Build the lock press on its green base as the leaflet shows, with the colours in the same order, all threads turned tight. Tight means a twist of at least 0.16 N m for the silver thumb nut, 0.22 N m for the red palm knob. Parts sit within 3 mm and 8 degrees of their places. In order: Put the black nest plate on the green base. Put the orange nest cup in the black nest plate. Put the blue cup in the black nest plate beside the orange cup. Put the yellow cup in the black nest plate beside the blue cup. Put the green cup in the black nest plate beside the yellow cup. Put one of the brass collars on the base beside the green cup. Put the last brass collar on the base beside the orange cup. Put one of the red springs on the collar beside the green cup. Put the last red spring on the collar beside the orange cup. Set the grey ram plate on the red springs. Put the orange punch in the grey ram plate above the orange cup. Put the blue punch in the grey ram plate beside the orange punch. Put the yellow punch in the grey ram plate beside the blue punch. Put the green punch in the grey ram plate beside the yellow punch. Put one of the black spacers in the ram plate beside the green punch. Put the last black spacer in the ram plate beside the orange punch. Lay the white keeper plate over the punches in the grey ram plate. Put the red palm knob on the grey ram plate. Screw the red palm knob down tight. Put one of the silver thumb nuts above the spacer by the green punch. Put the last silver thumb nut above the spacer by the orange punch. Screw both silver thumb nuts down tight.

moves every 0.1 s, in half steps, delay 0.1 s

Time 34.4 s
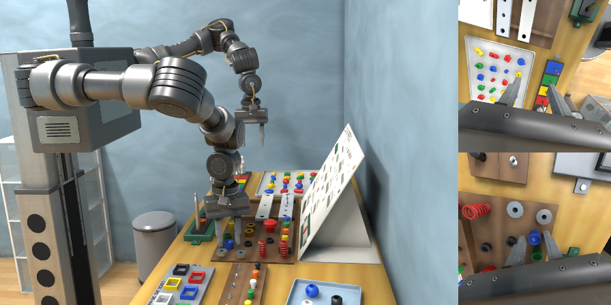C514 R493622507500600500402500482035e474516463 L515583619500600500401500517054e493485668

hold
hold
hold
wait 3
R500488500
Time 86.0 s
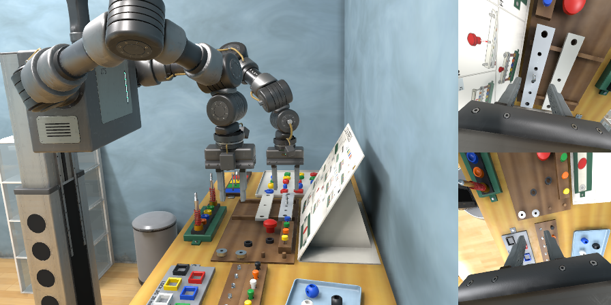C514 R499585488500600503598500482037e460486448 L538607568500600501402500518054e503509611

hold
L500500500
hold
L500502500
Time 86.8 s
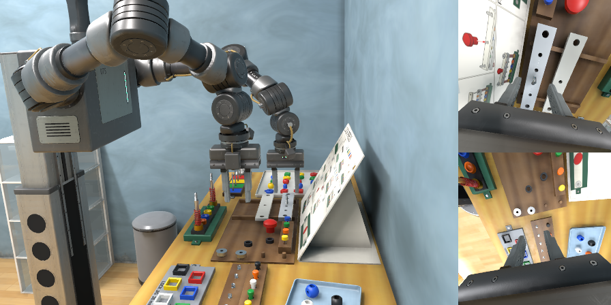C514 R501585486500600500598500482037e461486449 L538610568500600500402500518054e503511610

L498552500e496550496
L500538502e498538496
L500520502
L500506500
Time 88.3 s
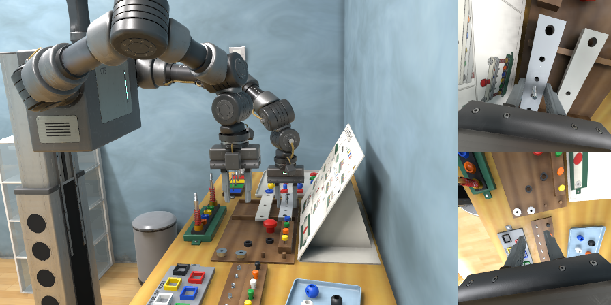C514 R501585486500600500598500482037e461486449 L538622568500600500402500518038e502521609

L494470500
L470454492
L441446484
L417444477
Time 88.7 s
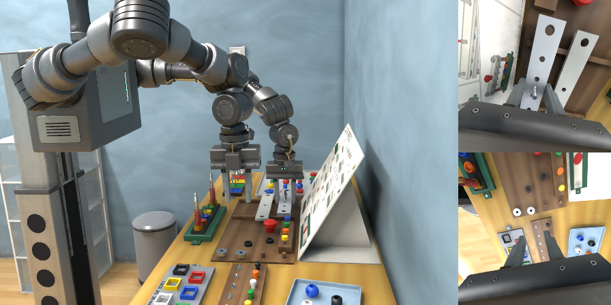C514 R501585486500600500598500482037e461486449 L536617568500600500402500518038e503516611

L401444472
L393448472
L392448472
L392448472
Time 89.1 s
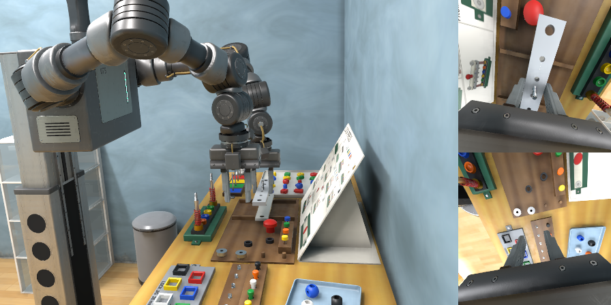C514 R501585486500600500598500482037e461486449 L517606563501600499402501518038e504508616

L394450470
L394450470502498502500
L394450470e486464459
L403458472e483462455
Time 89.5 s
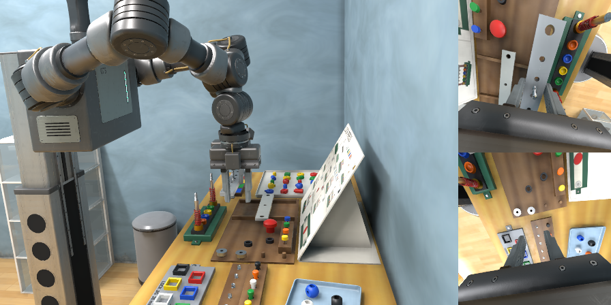C514 R501585486500600500598500482037e461486449 L495595557500600500402500517038e502501612

L415468477e479452455
L443488485e482468463
L468504492
L486508497
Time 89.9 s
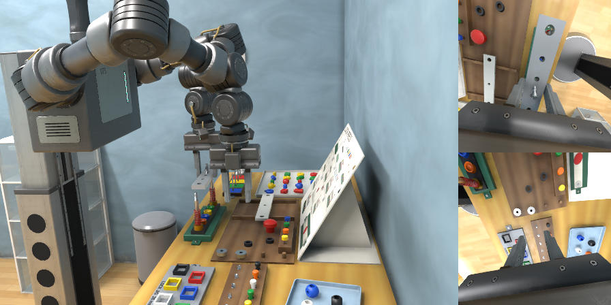C514 R501585486500600500598500482037e461486449 L478589552500600500401500517038e498493603

hold
hold
hold
L498506500
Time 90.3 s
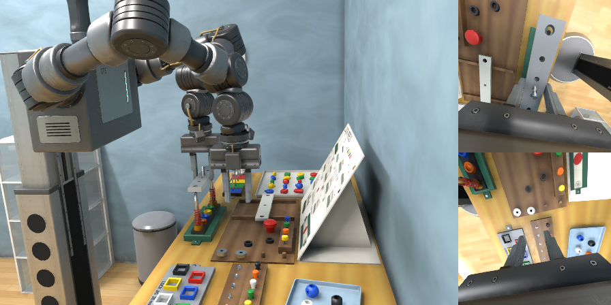C514 R501585486500600500598500482037e461486449 L476590552500600500401500517038e498494601

L498516500
R500500500 L500526500
L500532500
L500542500
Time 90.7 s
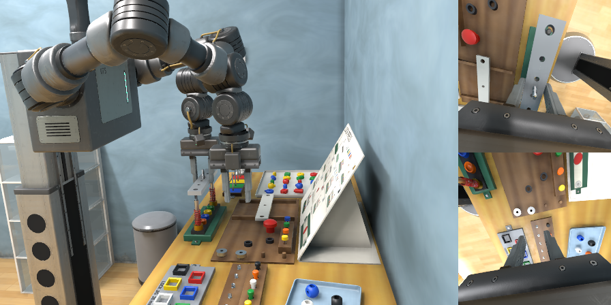C514 R501585486500600500598500482037e461486449 L476593552500600500401500517038e498496601

L498548502
L500538500498500498500
L500526500
L500512500
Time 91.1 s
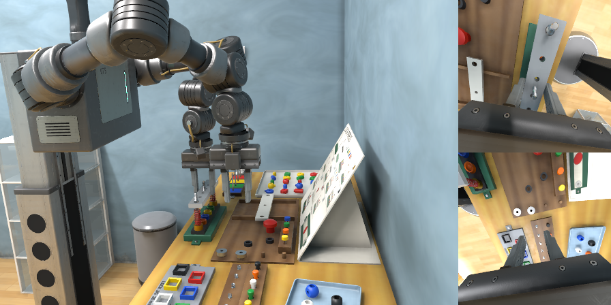C514 R501585486500600500598500482037e461486449 L476602552500600500401500517038e499504599

hold
hold
hold
L500502502500500500510
hold
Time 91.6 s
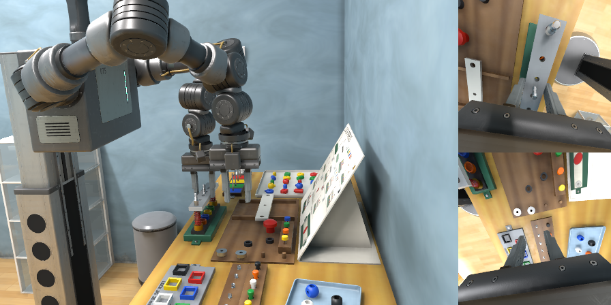C514 R501585486500600500598500482037e461486449 L476604552501600500401501517038e499505599

hold
hold
R502500502 L500496500
R508506506 L500486500
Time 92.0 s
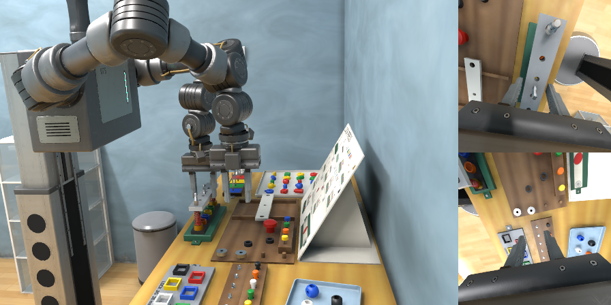C514 R501585486500600500598500482037e461486449 L476604552501600500401501517048e499505599

R515514513500500500497 L502472502
R532528528 L509458511
R550540541 L521452523
R561552552 L541460549
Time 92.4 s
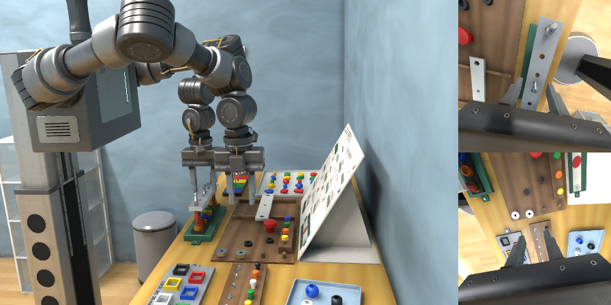C514 R504588489500600500598500482034e465488453 L477599552501600500401501517048e499501601

R567558558500500500496 L562472572500500502503
R571560560 L573482586e514474599
R571558560 L575482593e510474607
R563554554 L568480596
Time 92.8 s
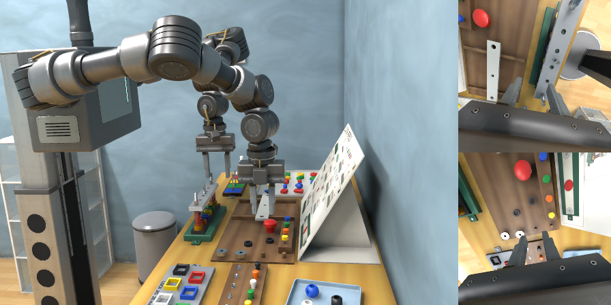C514 R518600500499600500598501482030e475499468 L488592565500600500401500517051e502495618

R553546547498500498497 L562480598
R540534534 L556482602
R527520522 L554482605502500500503
R512510509 L548482607
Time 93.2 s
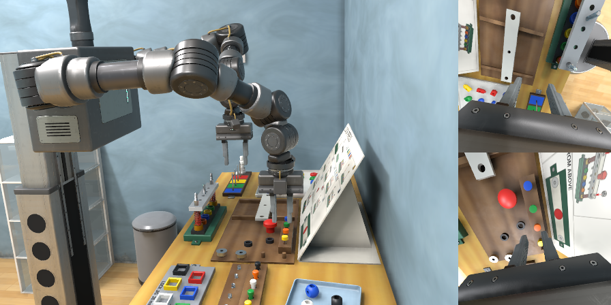C514 R529610510500600500598500483027e482509485 L502588586500600499401500517051e502491641

L544482605
L540482599500500498500e471486586
L537484592e469486576
L526488570
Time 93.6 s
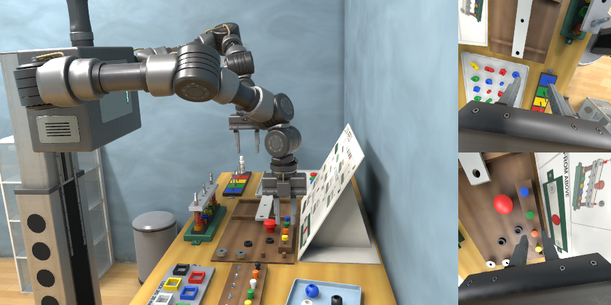C514 R531611511500600499598500483027e482511487 L511585608500600500401500517054e497489661

L515492543
L507496518
L502498504
hold
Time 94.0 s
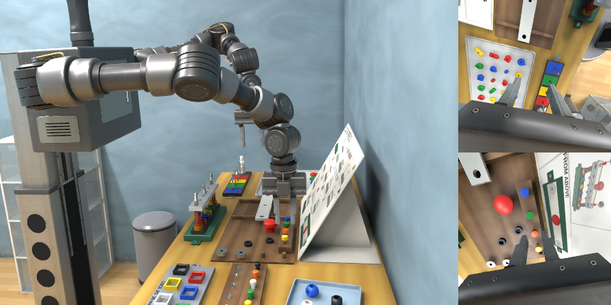C514 R531611511500600499598500483027e482511487 L515583619500600499401500517054e494488670

hold
R500510500
R500524498502500500500
R500530498e502532498
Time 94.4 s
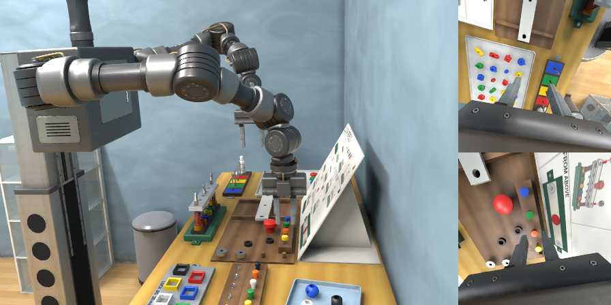C514 R531612511500600499598500483027e482511487 L515583619500600500401500517054e494488670

R500528500e498530500
R500518500e502520502
hold
hold
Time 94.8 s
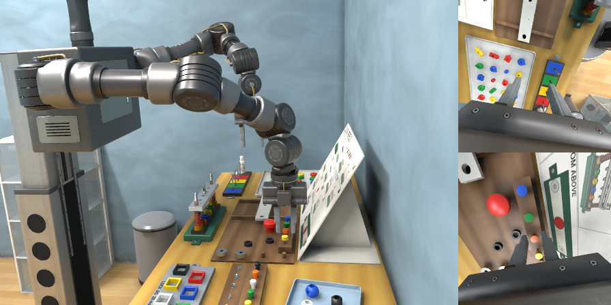C514 R531617511500600500598500483027e482517488 L515583619500600500401500517054e494488670

hold
R498500500500500500473
hold
hold
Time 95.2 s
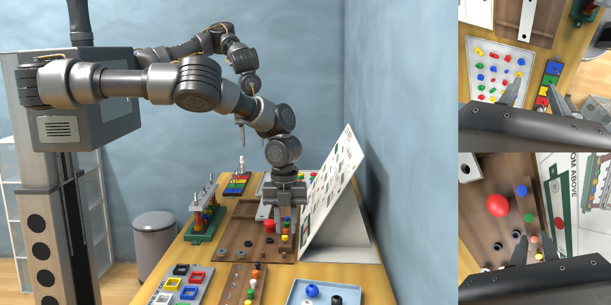C514 R531617511500600500598500483025e482517487 L515583619500600500401500517054e494488670

R500498500
hold
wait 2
R500486500
R500472500
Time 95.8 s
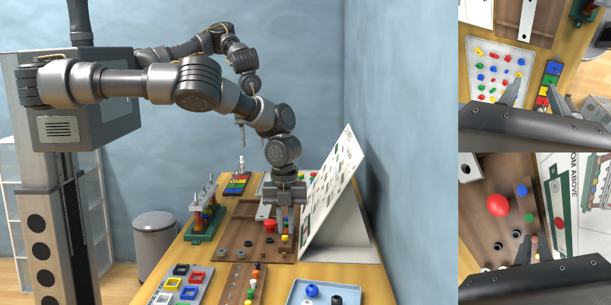C514 R531617511500600500598500483014e482517487 L515583619500600500401500517054e494488670

R498460500
R492458504
R471460512
R446464525
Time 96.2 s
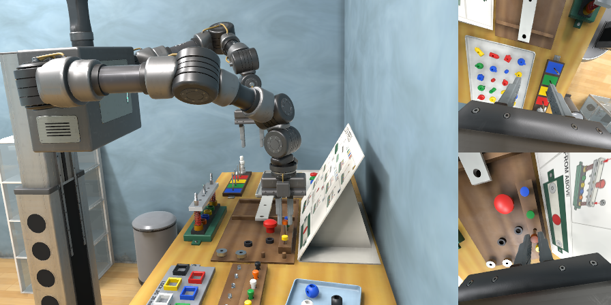C514 R530610511500600500598500483014e482511485 L515583619500600500401500517054e494488670

R424466534
R407466543
R399464546
R395466548
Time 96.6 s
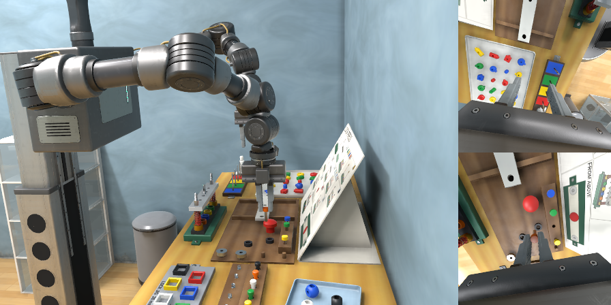C514 R516603518501600500598499483014e479504478 L515583619500600500401500517054e494488670

R399466548
R399466546
R399464546
R401466544e502472528
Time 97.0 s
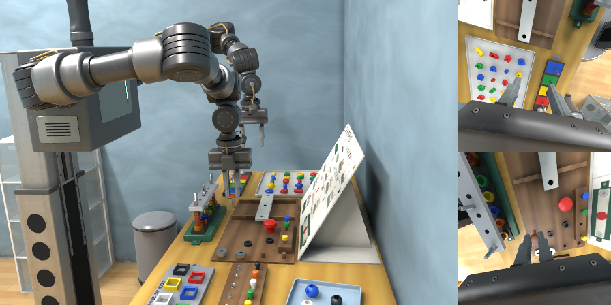C514 R495596528501600500598499483014e478499476 L515583619500600500401500517054e494488670

R411474541e504474534
R430484534
R457500521
R479514509
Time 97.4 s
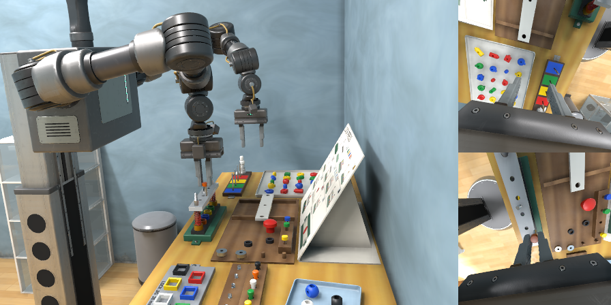C514 R477590537501600500598499483014e479494482 L515583619500600500401500517054e494488670

R492514504
hold
hold
hold
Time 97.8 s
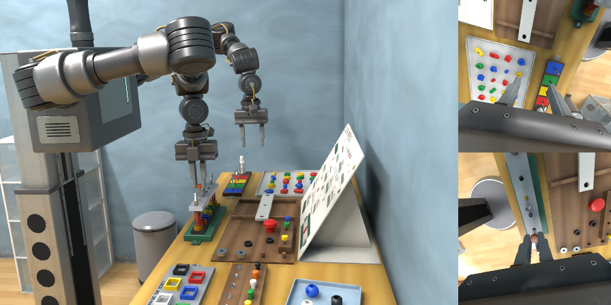C514 R474592538500600500598500483014e480496484 L515583619500600500402500517054e494488670

R500502500
R500506502
R500512502
R500516500
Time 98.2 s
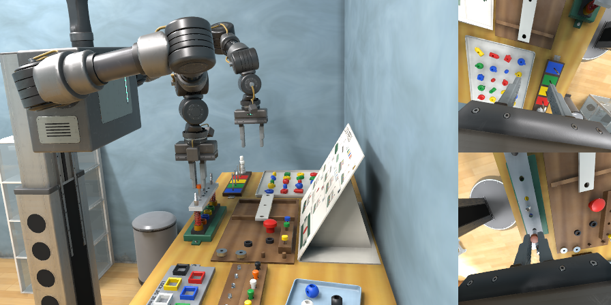C514 R474593538500600500598500483014e480496484 L515583619500600500401500517054e494488670

R498526500
R498534500500498500500
R500532500
R500524500
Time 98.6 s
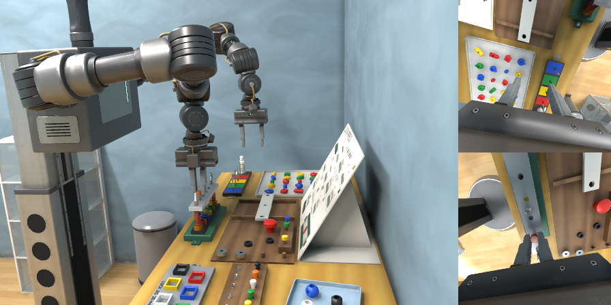C514 R474598538500600500599500483014e481501485 L515583619500600500401500517054e494488670

R500512500
R500504500
hold
hold
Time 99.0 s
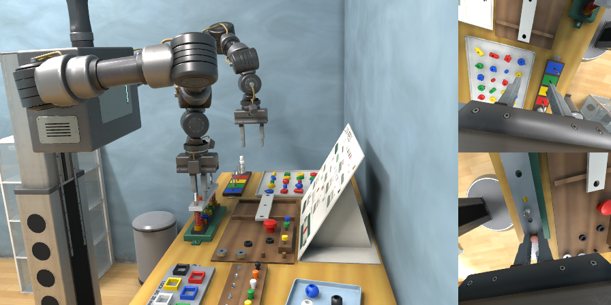C514 R474601538500600500599500483014e481504485 L515583619500600500401500517054e494488670

R500500500500500500510
hold
hold
hold
R498496500
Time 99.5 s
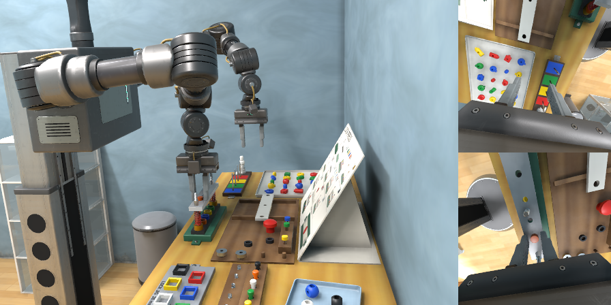C514 R474601538500600500599500483024e481504485 L515583619500600500401500517054e494488670

R498486500
R502474500
R510464499
R524466497500498500500
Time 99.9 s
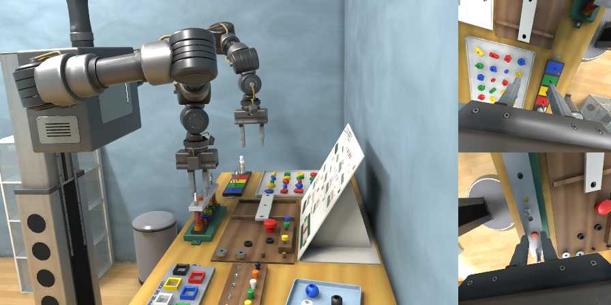C514 R474598538500600500599500483024e481502485 L515583619500600500401500517054e494488670

R552486495500496500500
R579510493500494500500
R599528490500492500500e504516506
R609534488500490500500
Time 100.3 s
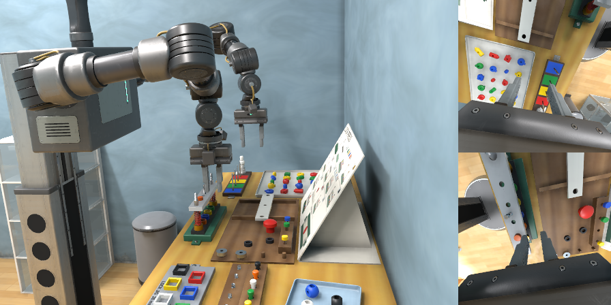C514 R486596537500600500599500487024e480499483 L515583619500600500401500517054e494488670

R613534489500490498500
R611536491500492498503
R611534491500492498500
R611534491500490500500
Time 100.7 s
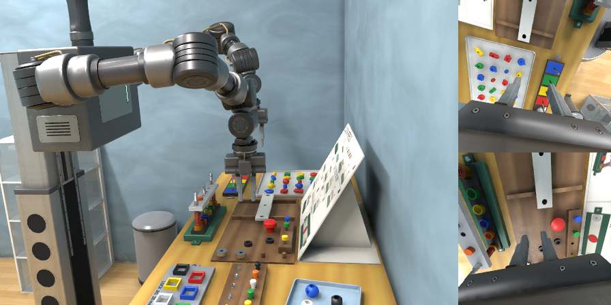C514 R510603535500600500600500493027e482504487 L515583619500600500401500517054e494487670

R607532490500490498500
R595530494500492498500
R570522494500494498500
R544514497
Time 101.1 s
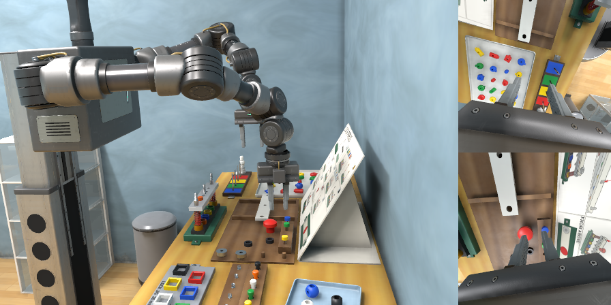C514 R531610532499600500600501499027e483512501 L515583619500600500401500517054e494487670

R520506499
hold
hold
hold
